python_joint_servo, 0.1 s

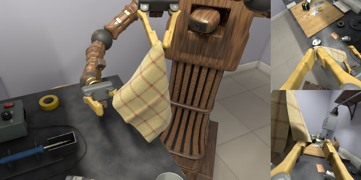R joints 45 37 132 76 6 -25 51, 662 -167 912, 68 67 31, 71 -71 0, 34. L joints 107 -16 101 51 49 103 82, 595 -70 1063, 66 31 -68, 42 -91 0, 2. Torso joints 273. Camera 997 23 1261, -74 -27 -62, -36 93 2
right.servo_j([0.791, 0.643, 2.312, 1.332, 0.111, -0.442, 0.883])
right.gripper.move(0.034)
left.servo_j([1.860, -0.271, 1.763, 0.897, 0.863, 1.795, 1.429])
left.gripper.move(0.002)
torso.move(0.273)

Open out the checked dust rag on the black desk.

right.servo_j([0.685, 0.638, 2.440, 1.475, 0.179, -0.250, 0.718])
left.gripper.move(0.000)
